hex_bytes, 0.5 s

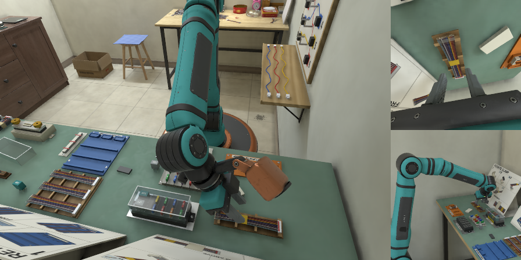R 87 502 280, 56 82 -13, 23 0 97, 39. Camera 560, -3 66 75, 100 4 0

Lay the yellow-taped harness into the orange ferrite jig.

8217F38FA8158097F2A61
